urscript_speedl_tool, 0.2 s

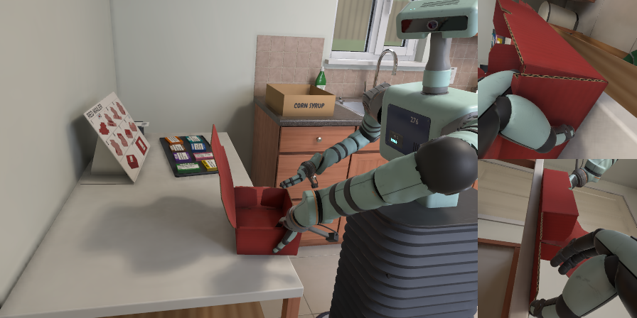R 194 548 1161, -89 43 -17, -3 -42 -90, 44, tips 13 11 104, 18 68 105, 3 68 105. L 120 538 751, -42 90 -10, 11 -6 -99, 4, tips 12 -31 103, 17 -46 103, 4 -47 103. Base. Camera 1359, 2 36 93, 100 -5 0

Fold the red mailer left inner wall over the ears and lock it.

speedl(in_tool([0.000, -0.002, -0.001, 0.00, 0.00, 0.00]), a=5) # right
rq_move(115) # right
set_thumb([0.000, 0.000, 0.000]) # right
set_index([0.000, 0.000, 0.000]) # right
set_middle([0.000, 0.000, 0.000]) # right
speedl(in_tool([0.009, 0.000, 0.020, 0.07, -0.12, -0.03]), a=5) # left
rq_move(255) # left
set_thumb([0.000, 0.000, 0.000]) # left
set_index([0.000, 0.000, 0.000]) # left
set_middle([0.000, 0.000, 0.000]) # left
set_base([0.000, 0.000, 0.00])
